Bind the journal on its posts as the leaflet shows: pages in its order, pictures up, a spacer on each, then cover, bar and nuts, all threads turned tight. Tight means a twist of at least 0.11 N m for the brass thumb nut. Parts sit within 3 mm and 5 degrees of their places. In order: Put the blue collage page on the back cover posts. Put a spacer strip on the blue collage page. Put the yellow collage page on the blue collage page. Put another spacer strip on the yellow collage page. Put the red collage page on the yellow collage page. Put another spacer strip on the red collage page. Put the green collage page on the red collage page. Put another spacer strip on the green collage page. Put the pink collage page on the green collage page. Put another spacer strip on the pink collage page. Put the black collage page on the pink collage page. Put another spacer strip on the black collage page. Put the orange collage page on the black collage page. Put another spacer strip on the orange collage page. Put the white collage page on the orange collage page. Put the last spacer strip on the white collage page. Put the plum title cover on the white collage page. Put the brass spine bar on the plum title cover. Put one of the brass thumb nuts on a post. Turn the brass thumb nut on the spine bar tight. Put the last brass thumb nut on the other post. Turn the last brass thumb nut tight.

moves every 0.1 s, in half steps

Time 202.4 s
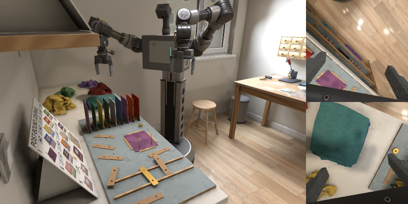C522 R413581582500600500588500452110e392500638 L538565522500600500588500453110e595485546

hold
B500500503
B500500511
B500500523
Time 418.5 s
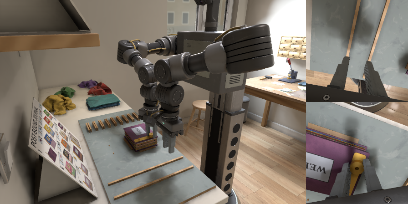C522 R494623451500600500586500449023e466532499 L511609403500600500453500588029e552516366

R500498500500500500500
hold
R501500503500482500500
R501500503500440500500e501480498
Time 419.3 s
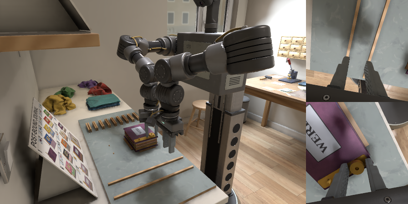C522 R494623451500600500597500525031e468525498 L511609403500600500453500588029e553516366

R500500500500382500500
R500500500500382500500
R499500502500382500500e514468491
R499500502500382500500e506480497
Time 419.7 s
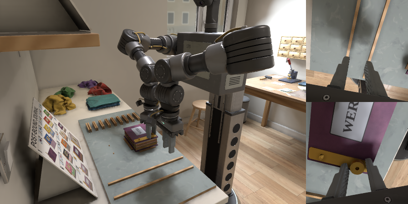C522 R494623451500600500546500589031e470519496 L511609403500600500453500588029e553516366

R500498500500382500500
R502500501500380500500e500502500
R500498500500382500500e500502500
R500500500500382500500e496504503
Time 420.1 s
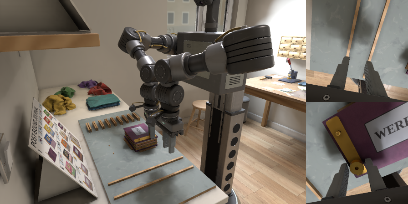C522 R495623451500600500466500594031e471518496 L511609403500600500453500588029e553516366

R500500500500380500500
R502500501500382500500e500498500
R500500500500382500500e497506501
R500500500500382500500e496504503
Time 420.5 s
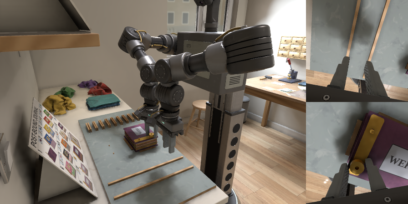C522 R495623451500600500407500537031e471518496 L511609403500600500453500588029e553516366

R499500502500382500500e496504503
R499500502500380500500
R500500500500380500500e500500500
R502500501500380500500e500500500
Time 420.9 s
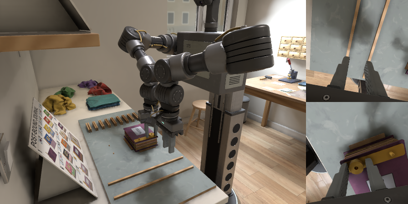C522 R494623451500600500410500456031e471518496 L511609403500600500453500588029e553516366

R500498500500382500500e496504503
R500498500500382500500
R500500500500382500500e500500500
R500500500500382500500
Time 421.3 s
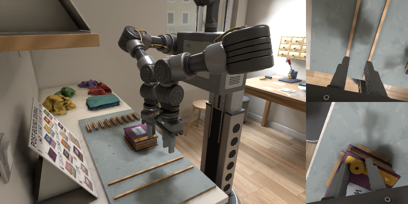C522 R495623451500600500472500404031e471517496 L511609403500600500453500588029e553516366

R500500500500382500500
R500500500500382500500
R500500500500398500500
R500498500500442500500
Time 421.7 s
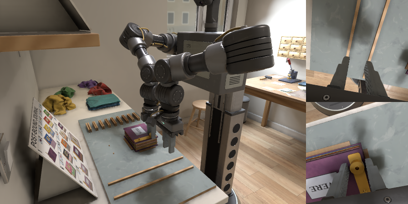C522 R494623451500600499549500413031e474513494 L511609403500600500453500588029e553516366

hold
hold
R499500502
R499500502500500500487
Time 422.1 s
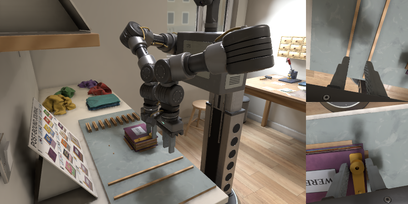C522 R495623451500600499557500418031e474513494 L511609403500600500453500588029e553516366

hold
R500500500
hold
R500500500500504500500
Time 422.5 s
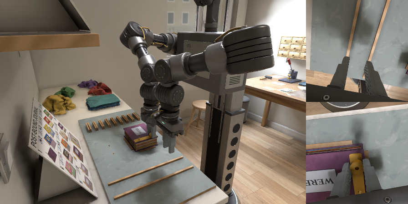C522 R495623451500600499557499418022e474513494 L511609403500600500453500588029e553516366

R500500500500538500500
R500500500500582500500
R500500500500610500500
R500500500500614500500
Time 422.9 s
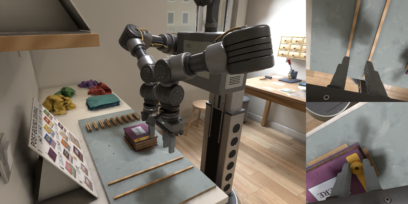C522 R495623451500600500513500401022e472516495 L511609403500600500453500588029e553516366

R500500500500594500500
R500500500500564500500
R500500500500544500500
R500500500500540500500
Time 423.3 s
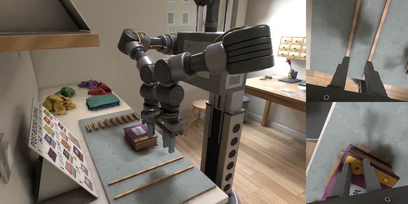C522 R494623451500600500462500407022e470520497 L511609403500600500453500588029e553516366

R500500500500538500500
R500500500500540500500
R500500500500564500500
R502500501500594500500
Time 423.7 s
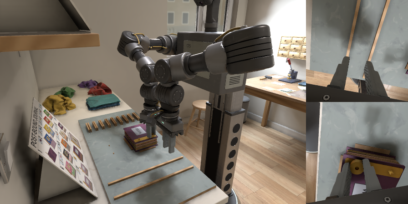C522 R494623451500600500439500420022e469523497 L511609403500600500453500588029e553516366

R502500501500612500500
R502500501500618500500
R502500501498618499500
R500500500498618499500e495510504 Le500502500
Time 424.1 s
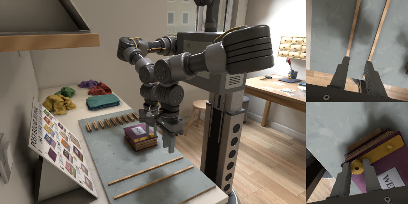C522 R494623451500600500400500497022e467529499 L511609403500600500453500588029e553516366

R500500500500616500500e500500500
R500500500500618500500e504494497 Le500500500
R500500500500618500500e497502501
R500500500500618500500e499506502
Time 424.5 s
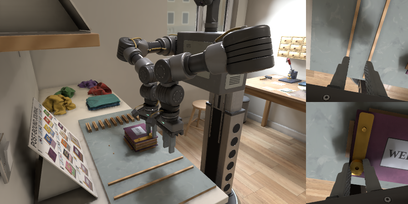C522 R494623451500600500430500572022e466529499 L511609403500600500453500588029e553516366

R500500500500618500500e500502500
R500500500500618500500e500500500
R500500500500620500500e500498500
R502500501500616500500e500500500
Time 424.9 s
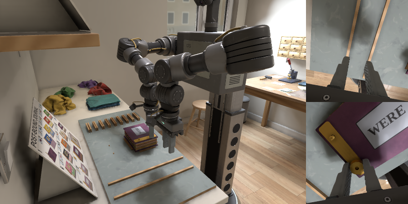C522 R494623451500600500495500600022e466530499 L511609403500600500453500588029e553516366

R502500501500584500500e501494498
R502500501500544500500
R502500501500520500500e504494497
R502500501500512500500
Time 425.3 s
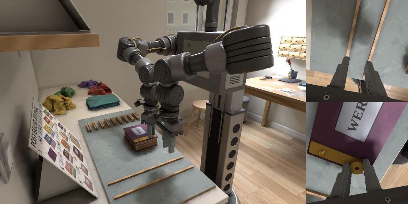C522 R494623451500600500546500589022e467529499 L511609403500600500453500588029e552516366

R502500501500510500500
R502500501500510500500
R502500501500518500500
R502500501500526500500
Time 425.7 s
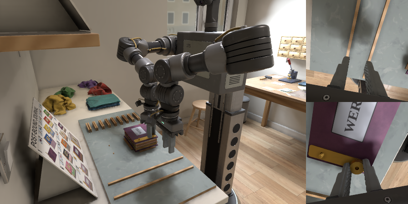C522 R494623451500600500553501585022e467529499 L511609403500600500453500588029e552516366

R502500501500532500500
R502500501501534498500
R502500501501534498500e500498500
R502500501500534500500e501486498
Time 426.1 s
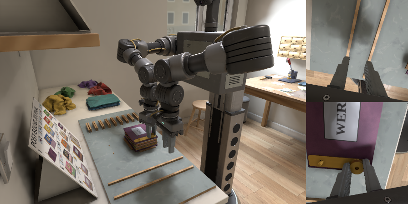C522 R494623451500600500571500570022e466530499 L511609403500600500453500588029e553516366

R500500500500496500500e497504501
hold
hold
hold
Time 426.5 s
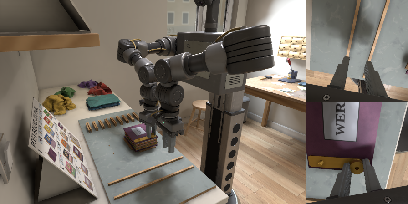C522 R494623451500600500570500571022e466531499 L511609403500600500453500588029e553516366

hold
R500500500500514500500e501490498
R500500500500530500500e502484496
R500500500500538500500
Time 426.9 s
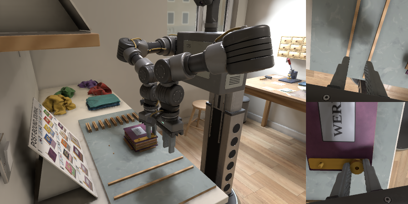C522 R494623451500600500577500564022e467529499 L511609403500600500453500588029e553516366

R500500500500536500500
R500500500500524500500
hold
hold
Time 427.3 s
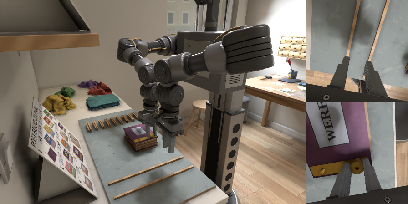C522 R494623451500600500586500550022e466530499 L511609403500600500453500588029e552516366

R500500500500500500514
hold
hold
hold
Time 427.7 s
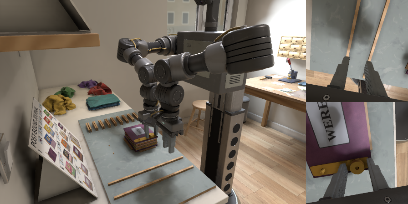C522 R494623451500600500586500550036e466530499 L511609403500600500453500588029e552516366

R501498503
R500490504500496500500
R497482510500490500500
R492476523500478500500
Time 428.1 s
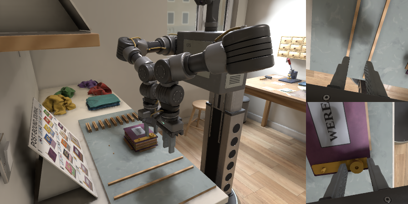C522 R494621452500600500584500554036e466528500 L511609403500600500453500588029e552516366

R487474538500466500500
R482482552500454500500e468470540
R482492561500448500500e465474545
R480502564500446500500e467482546
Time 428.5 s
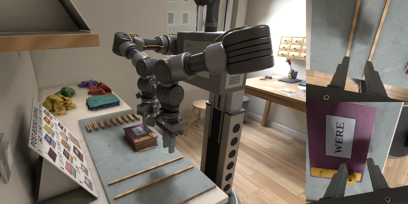C522 R491618463500600499562501578036e460523507 L511609403500600500453500588029e553516366

R479502561501446498500
R479504561501444498500
R480502560500444500500
R481504558500446500500
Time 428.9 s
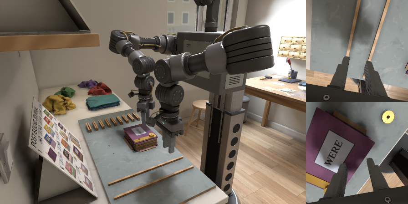C522 R487619475500600499527501596036e454521517 L511609403500600500453500588029e553516366

R480502560500446500500
R479502559500446500500
R479504559502446501500
R479506559502446501500e481490544
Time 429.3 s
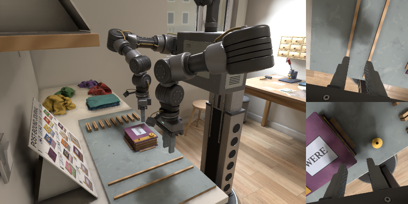C522 R483619487500600500489500599036e449520526 L511609403500600500453500588029e553516366

R479508557500446500500e482494547
R480516551500450500500e485504542
R485524542500456500500
R490526528500470500500
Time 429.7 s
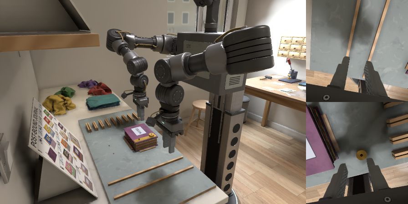C522 R479623497500600500457500590036e446520535 L511609403500600500453500588029e553516366

R494520515500484500500
R498512504
hold
hold
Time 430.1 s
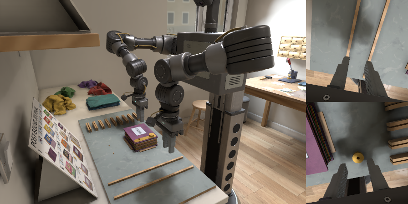C522 R479625498500600500453500588036e445523537 L511609403500600500453500588029e553516366

hold
R499508502
R499518502
R499530502
R499536502
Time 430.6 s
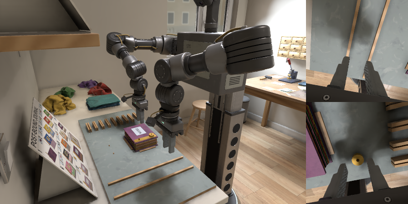C522 R478629498500600500453500588036e445526536 L511609403500600500453500588029e553516366

R499536502
R501530503
R501520503
R500512500
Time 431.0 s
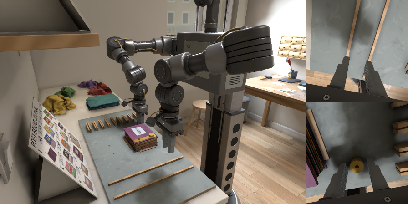C522 R478634499500600500453500588036e445531536 L511609403500600500453500588029e553516366

hold
hold
hold
R500500500500498500463
hold
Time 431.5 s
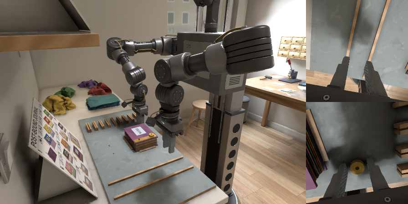C522 R478635498500600500453500588036e445532536 L511609403500600500453500588029e553516366

R500500500500500500500
hold
hold
hold
R501494503
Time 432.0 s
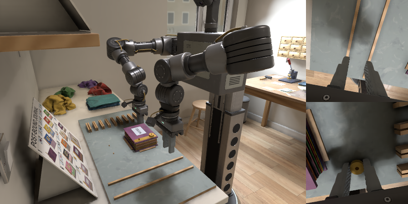C522 R478636498500600500453500588023e445532536 L511609403500600500453500588029e553516366

R499484502
R500464496
R501442485
R504430466e512434477
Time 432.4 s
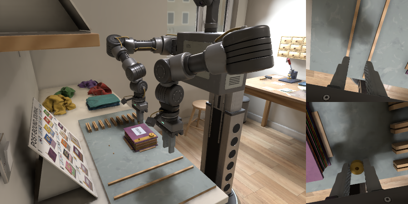C522 R478629497500600499453500588023e445526536 L511609403500600500453500588029e553516366

R506430440
R508442414
R512458398
R516470391
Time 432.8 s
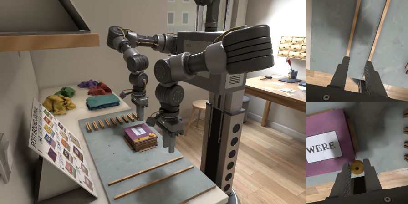C522 R479618485500600500453500588023e450516525 L511609403500600500453500588029e552516366

R519482399
R517490419
R513496448
R508500475
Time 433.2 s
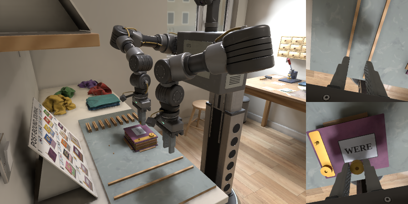C522 R483614466500600500453500588023e457516512 L511609403500600500453500588029e552516366

R502500492
hold
R500500500
hold
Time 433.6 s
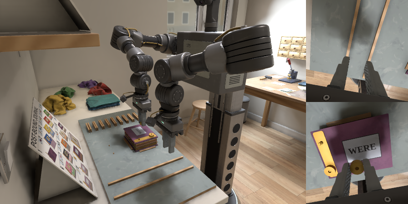C522 R483614464500600500453500588023e458516511 L511609403500600500453500588029e552516366

R501500498
R498502487
R495504475
R494506456
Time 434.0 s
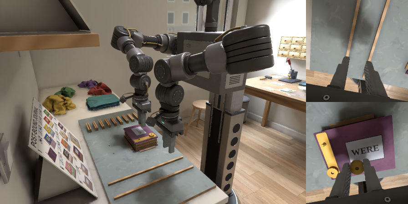C522 R483615461500600500453500588023e459517510 L511609403500600500453500588029e552516366

R492508442
R490508436
R489510438
R492512451499500502500
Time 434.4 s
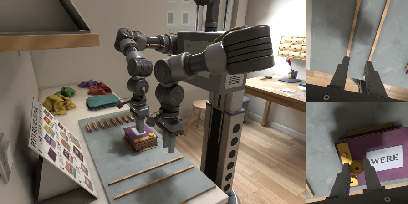C522 R481617449501600500453500588023e465519502 L511609403500600500453500588029e552516366

R494514463
R498512478
R497510489
R499506497
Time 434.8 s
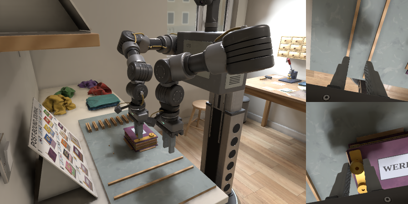C522 R480619444500600500453500588023e469522497 L511609403500600500453500588029e552516366

hold
hold
hold
R500500500
R500504500e504496497
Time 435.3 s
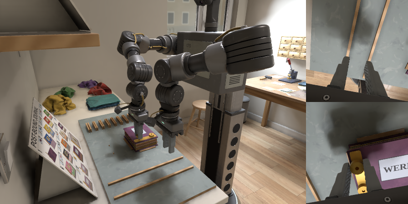C522 R480620444500600500453500588023e469522497 L511609403500600500453500588029e552516366

R500508500
R500508500
R500508500
R500508500
